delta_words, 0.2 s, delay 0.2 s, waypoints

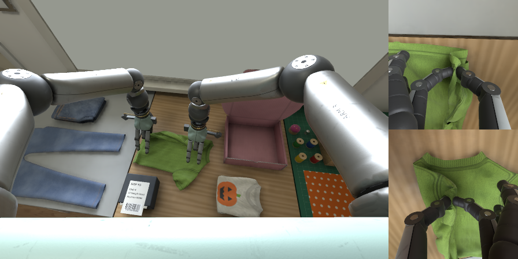R 14 714 369, -2 100 -10, -21 -10 -97, 1, tips 0 -12 144, 23 78 145, 0 6 144, -23 80 145. L -214 717 426, -2 99 -10, 20 10 98, 0, tips 0 11 144, 23 -77 145, 0 -6 144, -23 -89 140. Base. Head 0 57. Camera 749, 0 84 54, 100 0 0

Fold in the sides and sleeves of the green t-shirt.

R away 1 close 1t500510496i500500500m500488495r500500500 L right 0 tipaway 1 close 1t500489496i500500500m500513494r500499499 B499501500
